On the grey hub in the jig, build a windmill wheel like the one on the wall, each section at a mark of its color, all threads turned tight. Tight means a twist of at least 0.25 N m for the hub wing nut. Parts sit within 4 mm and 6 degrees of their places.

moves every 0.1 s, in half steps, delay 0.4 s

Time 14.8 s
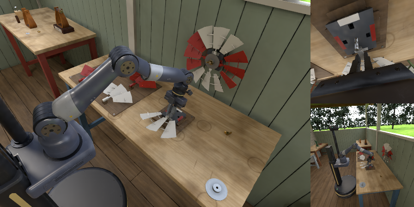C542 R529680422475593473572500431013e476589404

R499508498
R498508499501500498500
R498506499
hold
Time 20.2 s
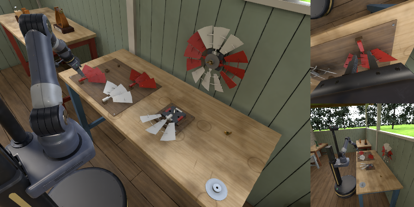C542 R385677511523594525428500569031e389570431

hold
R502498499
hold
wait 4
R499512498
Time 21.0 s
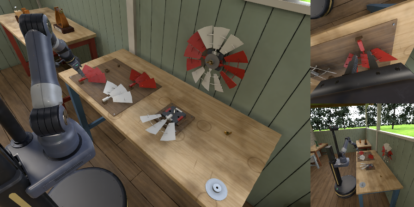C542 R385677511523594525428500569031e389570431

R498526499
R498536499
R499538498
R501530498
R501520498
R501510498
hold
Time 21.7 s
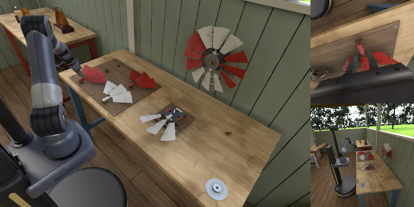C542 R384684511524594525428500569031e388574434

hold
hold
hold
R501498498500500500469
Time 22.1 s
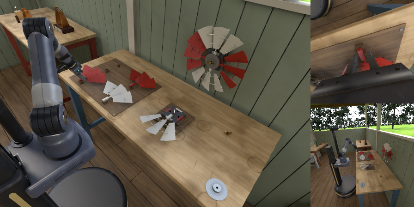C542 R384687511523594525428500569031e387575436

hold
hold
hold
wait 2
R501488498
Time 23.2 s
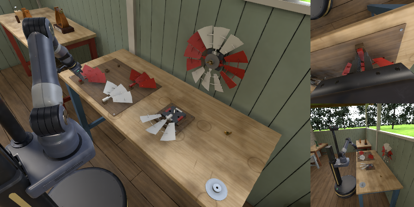C542 R384686511523594524428500569013e388574434

R572426461500480500500
R594452451500474500500
R606474447500468500500
R608490447500464500500
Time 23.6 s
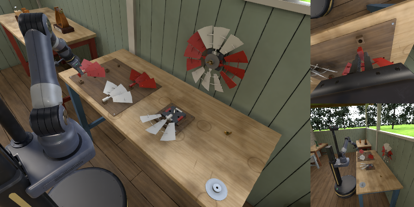C542 R388670509523594526426500567013e392564425

R606496447500464500500
R602498447498464499500
R597498450499466498500
R594498451501468498500
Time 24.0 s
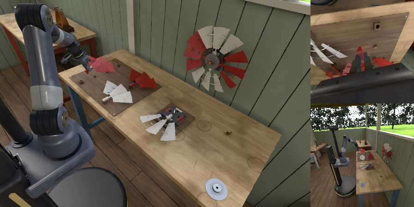C542 R408661499517594530413499550013e404555412

R592498453501468498500
R590498452500468500500
R592500451500468500500
R597498450501466498500
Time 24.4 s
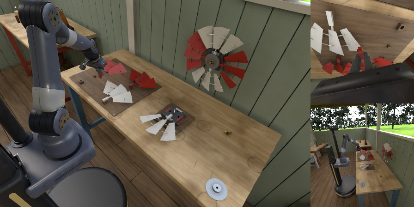C542 R431661488509594533403500525013e414552405

R601498449501464498500
R604498446501464498500
R609500443501462498500
R607500445501462498500
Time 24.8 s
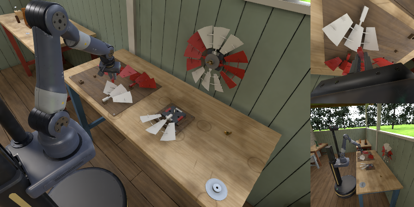C542 R451661478500594534400500501013e423551400

R607500445501462498500
R607498445501462498500
R609498443500462500500
R607498443500464500500
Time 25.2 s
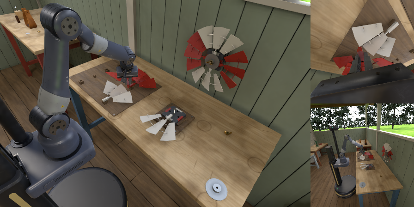C542 R475661466491594533404500473013e436554399

R608502441501464498500
R609504443501468498500
R602514447501476498500
R592528453501484498500
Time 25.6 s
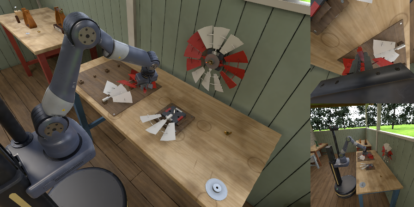C542 R499661454482594529415500447013e451562398

R567542466501490498500
R532556483
R508554494
R498540499
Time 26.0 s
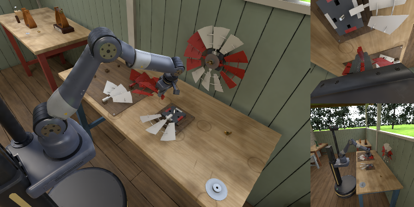C542 R522664442477594524429501430013e468574396

R496522499
hold
R498500499
hold
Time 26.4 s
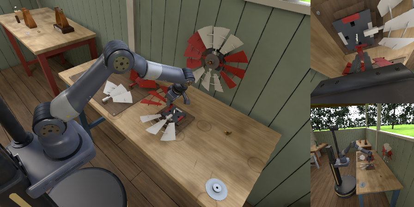C542 R529675439477594524431501428013e473581397

hold
hold
hold
hold
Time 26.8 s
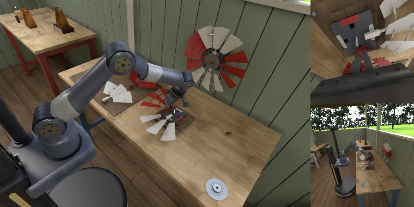C542 R529677439477594524431501428013e474581397

R496498499
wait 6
R498500501
R498502501
R498506501500502500500
R498508499
R498510499
R499510498
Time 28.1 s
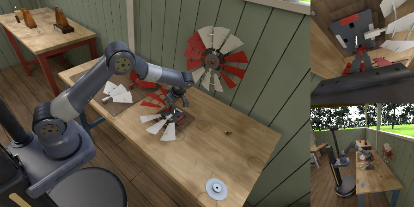C542 R529678439477594524431501428013e474581397

R499508498
R498510499
R498508499
R498508499
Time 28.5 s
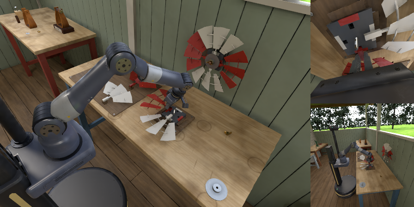C542 R529680439478595524430501428013e474582397

R498510499
R498510499502500501500
R498506499
hold
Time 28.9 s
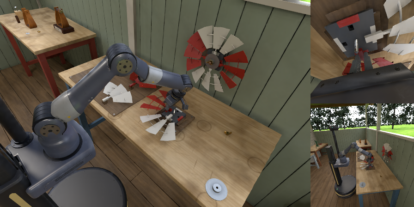C542 R529682439478595524430501428013e475583398

hold
R498502499500500500518
R498496499
R498480499
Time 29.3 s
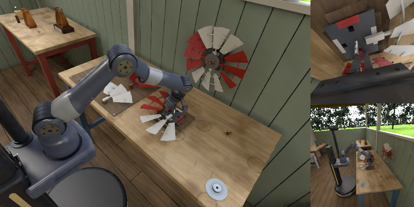C542 R529683439477594524430502428013e475584398

R496458499
R482438503499504498500
R462428507497512497500
R428440516494530494500
R399462524490548491500
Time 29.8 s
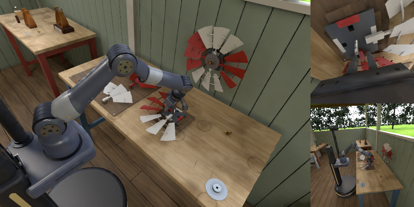C542 R529681439477594524430501428031e474582397

R385482528491558489500
R383494527493562489500
R388500524496560493500
R392502524499558491500
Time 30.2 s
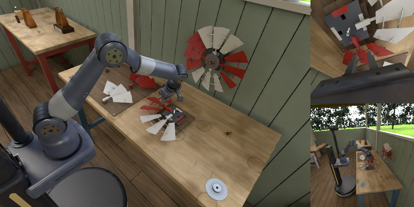C542 R518668442485596524419502441031e458566396

R401502522500554492500
R410500521504548493500
R419500517504544495500
R424500517505542497500
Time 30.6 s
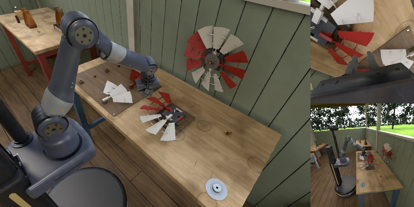C542 R493667448503597523402508482031e437554396

R421502518506542500500
R417502519507544504500
R412502521510546509500
R410504521510544509500
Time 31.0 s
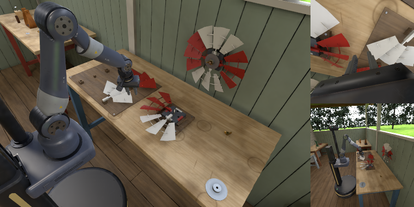C542 R471667453518596521403513521031e425550394

R411510519510542509500
R419514517508536509500
R433524515504526507500
R447532511503516505500
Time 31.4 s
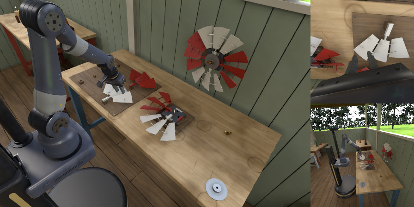C542 R455668458521596521413508549031e417548395

R469532507
R487526502
R498514499
hold
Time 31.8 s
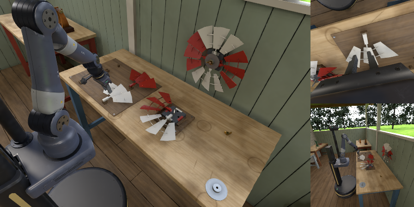C542 R438672462521596521426501568031e413550400

hold
hold
hold
hold
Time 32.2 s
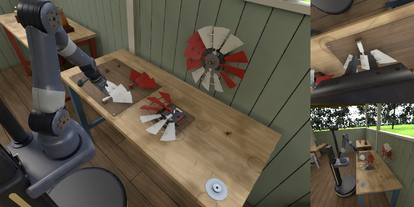C542 R435677462520596521427500569031e413551403

R503500497
hold
hold
hold
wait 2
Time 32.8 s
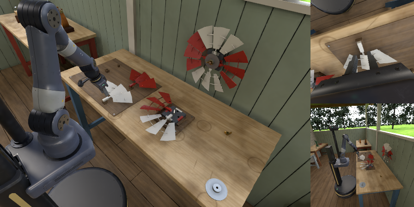C542 R435677462520596521427500569031e413551403

hold
R502512501
R502526501502502501500
R502536501
R500538500
R500530500
R501522498
hold
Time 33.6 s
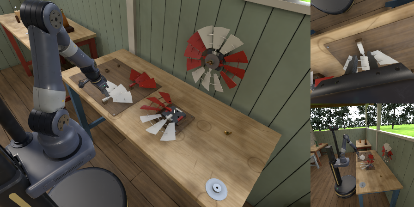C542 R435681462520596521428500569031e414553408

hold
hold
R501500498
hold
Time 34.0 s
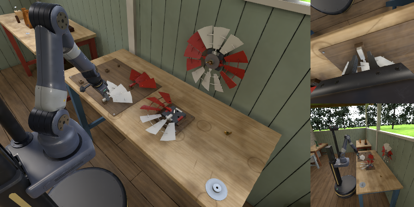C542 R435687463520596521428500569031e415556413

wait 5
R501498498501500498469
hold
R501498498500500500500
hold
R501500498
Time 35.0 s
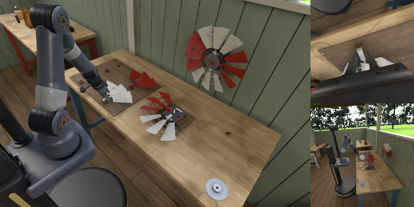C542 R435687463521595522428500569027e415556413

hold
R501490498
R501472498
R502450499
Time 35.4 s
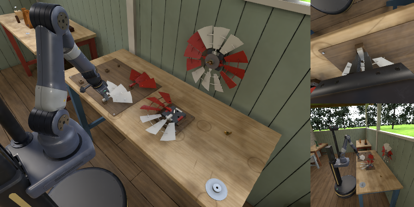C542 R435687463521595522428500569013e415556413

R502430499
R521420494
R552416489
R581428483
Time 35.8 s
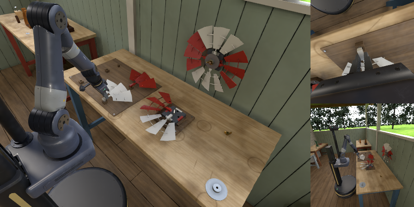C542 R435681463521595521428500569013e414553407

R601454476
R614476474
R619490474
R619498474
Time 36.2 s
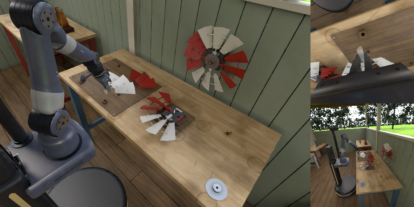C542 R445664460520596522428500569013e414547392

R619500474
R621500474
R619500474
R621502474
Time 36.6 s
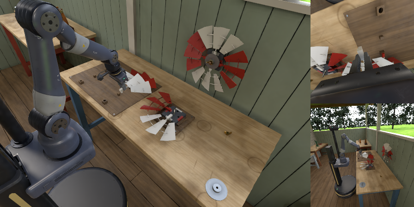C542 R471661455520596521428500569013e422548392

R621500474
R619500474501502498500
R619500474
R619502474501500496500
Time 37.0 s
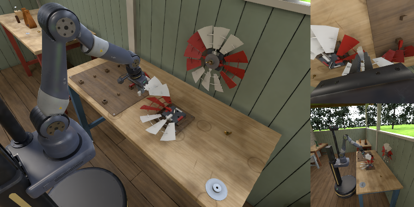C542 R497661449520596521428500569013e435553394

R619504474
R612512476
R596528479
R570542484
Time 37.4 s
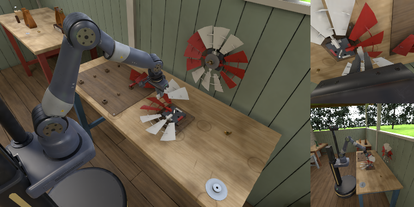C542 R524662444521595521428500570013e450560395

R534554492
R507552498
R496538499
R496520499
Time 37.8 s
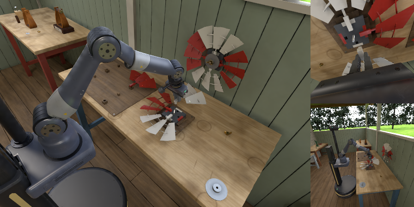C542 R545668439521595521428501570013e465571396

R498508499
hold
hold
R498496499
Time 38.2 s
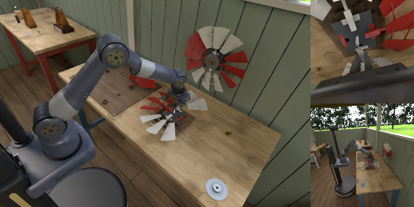C542 R546677439522595521428501570013e468575397

hold
hold
hold
hold
R496496499
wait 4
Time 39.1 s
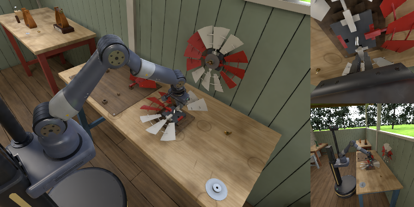C542 R546677439522595521428501570013e468575397

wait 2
R500500500
R501504502
R501506502500498500500
R500508500
R499508498500500500500
R499510498
R498508499
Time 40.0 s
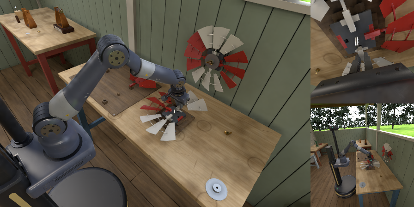C542 R546678440522595521428501570013e469576398

R498508499
R498508499
R499510498
R499508498
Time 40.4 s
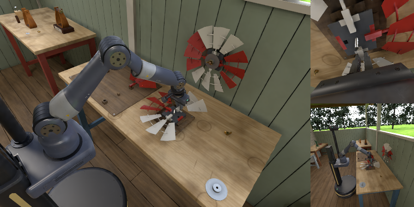C542 R546680440521595521428501569013e470577398

R501508498
R500506500
hold
hold
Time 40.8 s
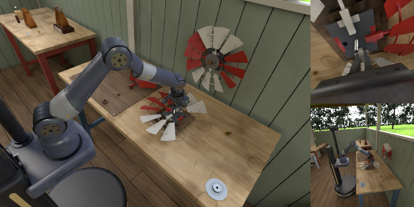C542 R546683439521595521428501569013e470578399

R500502500500500500518
R500496500
R498476499
R496454501
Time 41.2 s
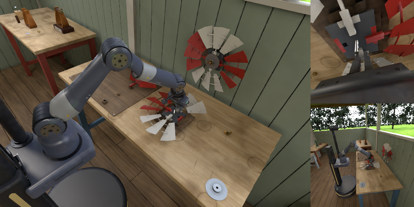C542 R546683439521595521428501569013e471579399

R481438513
R462430530
R434444553502500499500
R411466571
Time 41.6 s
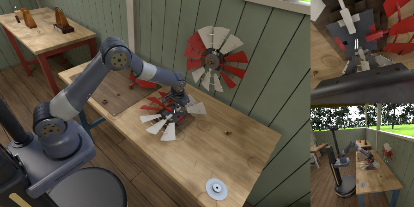C542 R546678440521595521428501569031e469576398

R403486579502500499500
R402496581
R400500582502500499500
R400500582
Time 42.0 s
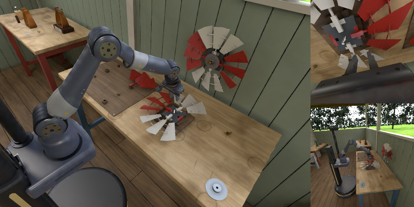C542 R533667451522595522428501569031e458568401

R400502580502498499500
R402502581
R403502579502500501500
R402502581
